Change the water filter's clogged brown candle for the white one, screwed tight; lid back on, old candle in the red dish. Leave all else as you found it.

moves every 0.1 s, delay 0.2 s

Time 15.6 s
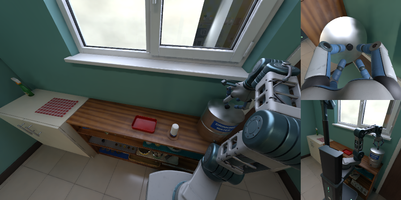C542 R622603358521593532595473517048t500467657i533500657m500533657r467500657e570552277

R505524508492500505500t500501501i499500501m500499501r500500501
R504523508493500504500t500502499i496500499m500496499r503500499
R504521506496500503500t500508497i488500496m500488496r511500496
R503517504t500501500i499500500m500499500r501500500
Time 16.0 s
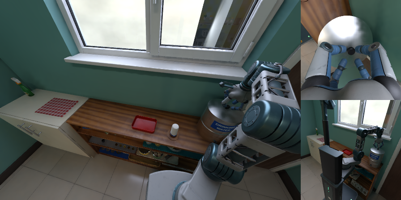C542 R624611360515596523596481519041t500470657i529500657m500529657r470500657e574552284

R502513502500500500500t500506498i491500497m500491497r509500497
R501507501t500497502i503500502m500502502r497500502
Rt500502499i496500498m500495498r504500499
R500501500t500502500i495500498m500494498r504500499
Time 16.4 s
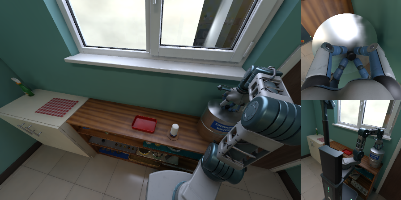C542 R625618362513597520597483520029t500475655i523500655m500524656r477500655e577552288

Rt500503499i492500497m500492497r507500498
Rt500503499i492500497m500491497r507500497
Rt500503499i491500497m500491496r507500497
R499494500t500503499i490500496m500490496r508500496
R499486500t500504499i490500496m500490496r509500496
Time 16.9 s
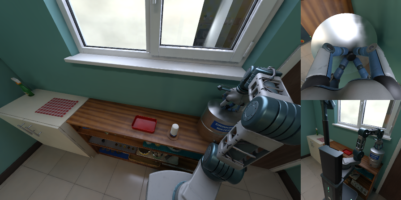C542 R625618362513597521597483520026t500477655i522500655m500522655r478500655e577552288

R500482500t500505498i489500495m500489495r510500495
R500483500t500506497i488500494r511500495
R500489500t500507497i487500494m500488494r513500494
Ri486500493m500487494
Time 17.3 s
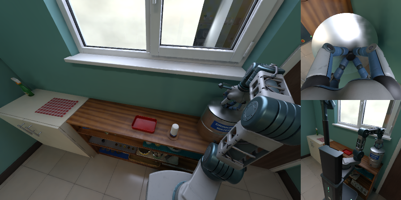C542 R625613362513597521597483520024t500477655i521500655m500520655r479500655e577552288

Rt500508496i484500492m500486493r514500493
Ri483500491m500485492r515500492
Rt500509496i482499491m500484492r517499492
R491499501500498500500t500510495i481499490m500483491r518499491
R479499502500495500500t500511495i480499489m500482490r519499490
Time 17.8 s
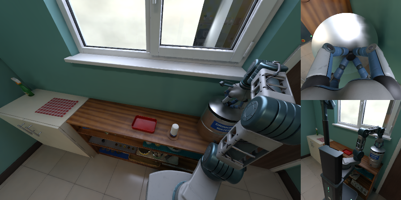C542 R625611362513597520597483520023t500478655i520500655m500520655r479500655e577552288

R466499504500493500500m500481489r520499489
R458499505500491500500t500512494i478499488m500480489r521499489
R452500505500490500500t500513494i477499487m500479488r521499488
R449500505500489500500e488501490
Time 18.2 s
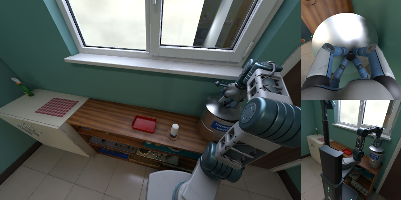C542 R617611363512597521595483526022t500478655i520500655m500520655r479500655e573552286

R448499506499489501500e491501492
R448499506499489501500
R448500506500488500500
R447499506500488500500i477499487r521499488
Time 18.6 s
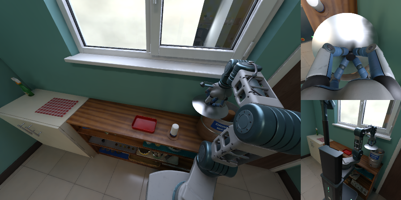C542 R592611366508597523589483542022t500478655i520500655m500519655r480500655e566552282

R448499506500489501500i477499487r521499488
R448499507500489501500i477499487r521499488
R448499506500488500500i477499487r521499488
R448499506500488500500i477498487r521498488
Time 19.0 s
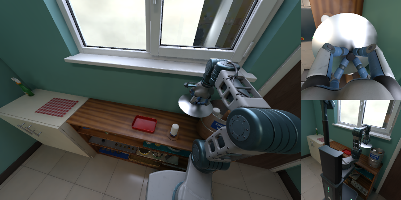C542 R569611369504597524580483557022t500478655i520500655m500519655r480500655e562552282

R448500506500488501500i477498487m500480489r521498488
R448500506500489501500i477498487r521498488
R448499506500489500500i477498487r521498488
R447499506500489500500i477498487r521498488
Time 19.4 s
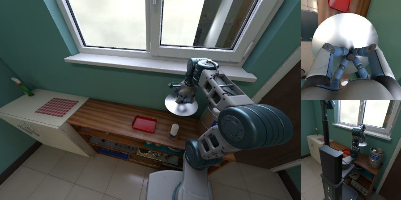C542 R547611372499597524569483570022t500478655i520500655m500519655r480500655e557552285

R448499506500489501500i477498487r521498488
R448499506500488501500i477498487r521498488
R448499506500488500500i477498487r521498488
R448499506501488500500i477498487r521498488
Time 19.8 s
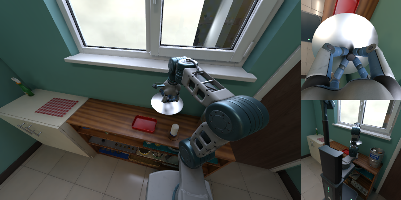C542 R526611374496597523558483580022t500478655i520500655m500519655r480500655e552552291

R448499506501489501500i477498487r521498488
R449499506500489501500i477498487r521498488
R448500506500488500500i477498487m499480489r521498488
R448500506500488500500i477498487m499480489r521498488
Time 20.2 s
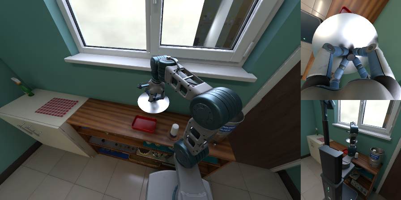C542 R503611377492597523543483589022t500478655i520500655m500519655r480500655e543552299

R448499506501489501500i477498487m499480489r521498488
R449499506501489501500i477497487m499480489r521497488
R448499506500489501500i477497487m499480489r521497488
R448500506500488500500i477497487m499480489r521497488
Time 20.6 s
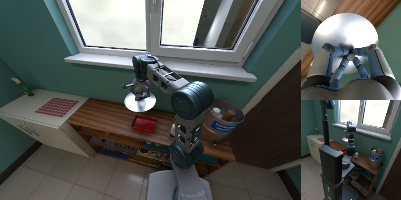C542 R478611380488597521525483595022t500478655i520500655m500519655r480500655e527554310

R449503506501488500500i477497487m499480489r521497488
R449506506501489501500i477497487m499480489r521497488
R451513506500490501500i477497486m499480489r521497487
R454521506500490501500i477497486m499480489r521497487
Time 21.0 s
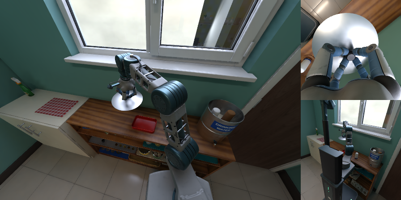C542 R455612383485597518508483598022t500478655i520500655m500519655r480500655e511561319

R460531505501491501500t500513493i477497486m499480489r521497488
R467538504501493501500i477497486m499480489r521497488
R476544503501495501500i477497486m499480489r521497488
R484548503500496501500i477497486m499480489r521497488
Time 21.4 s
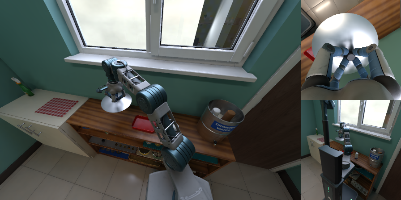C542 R436623385482597516494483598022t500478654i520500655m500519655r480500654e498570325

R492550501i477497486m499480489r521497488
R497551500i477497486m499480489r521497488
R500552500501500500500i477497487m499481490r521497488e499511506
R502552500i477497487m499481490r521497488
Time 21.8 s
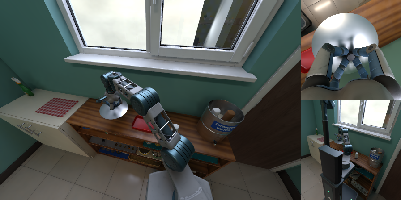C542 R429641386481597514490484598022t500478654i520500655m500519655r480500654e495574327

R503550500i477497487m499481490r521497488
R502547500i477497487m499481490r521497488
R501541500i477497487m499481490r521497488
R502533500i477497486m499481489r521497488
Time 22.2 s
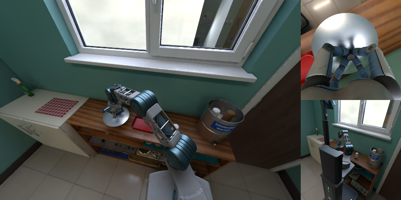C542 R429667386481597515489483598022t500478654i520500655m500520655r480500654e492581331

R502523500i477497486m499481489r521497488
R501516500i477497486m499481489r521496488
R500513500i477496487m499481490r521496488
R500511500i477496487m499481490r521496488
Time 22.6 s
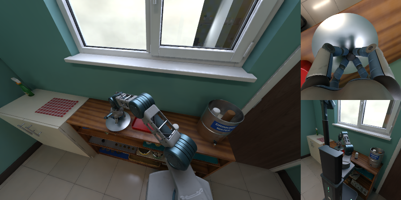C542 R429680386481597515490483598022t500478654i520500655m500520655r480500654e490586333

R500506500i477496487m499481490r521496488
Ri477496486m499481489r521496488
Ri477496486m499480489r521496488
Ri477496486m499481489r521496488
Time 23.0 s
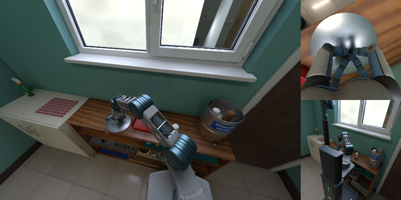C542 R429684386481597515490483598022t500479654i520500655m500520655r480500654e489587334

R501503499t500511495i480497488m499483491r518497490
R501501500t500505498i491499496m500493497r508499496
R501499500t500499500i501500500m500501500r499500500
R501498500t500497500i503500500m500503500r497500500
Rt500500499i500500499m500500499r500500499
R500491500t500499500i501500500m500501500r499500500
R500481500t500497500i503500500m500503500r497500500
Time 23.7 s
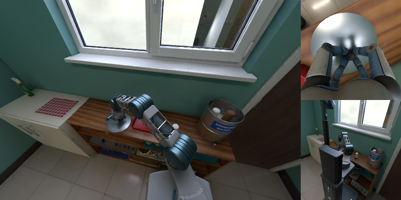C542 R429683386481597515490483598027t500476654i523500655m500522655r477500655e490587333

R500469500t500490502i510500501m500510501r490500502
R501460499t500492503i509500502m500509502r491500503
R503452499t500492503i509500502m500510502r491500503
R505448499499501500500t500495501i507500501m500508501r493500501
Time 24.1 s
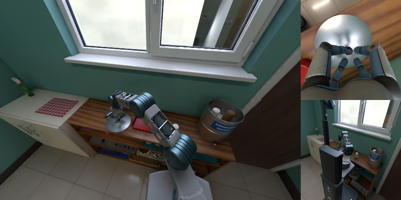C542 R429674386481597515490483598038t500470655i528500656m500527656r472500655e491583332

R509446499499502500500m500506501
R512447499500503499500t500497500i504500500m500504500r496500500
R517448498500504499500i503500500m500503500r497500500
R521450497499505499500t500497500i503500500m500503500r497500500
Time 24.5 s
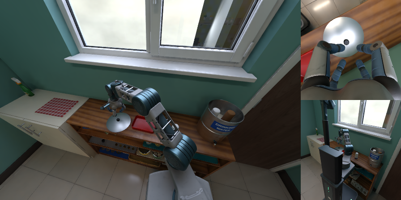C542 R433648385481597516492483598054t500464657i536500657m500536657r464500657e498572327

R528453497499507499500t500498500
R532456496499508499500t500498500m500502500r498500500
R537461495499509498500i501500500
R542466495499510498500t500499500i501500500r499500500
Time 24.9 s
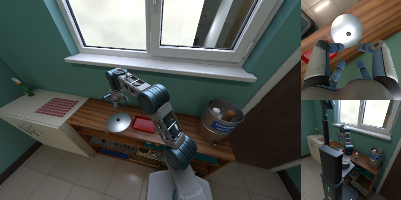C542 R442630384483597517500483599059t500461657i539500657m500539657r461500657e504566323

R546472494499511498500
R550477493499512498500
R551483493499512498500
R553487493499513498500
